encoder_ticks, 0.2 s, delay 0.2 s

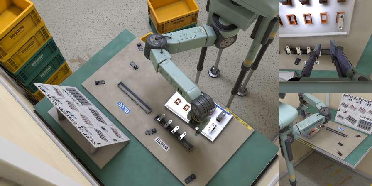R joints 31 104 -78 106 -75 97 -102, 660 187 92, 3 0 -100, 2 100 0, 29. Torso joints 617. Base. Camera 1084 375 1376, -27 -35 -90, -68 73 -8
2406,3230,1165,3255,1196,3155,888,29,617,0,0,2048

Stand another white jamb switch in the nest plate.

2423,3209,1130,3186,1137,3137,813,29,617,0,0,2048
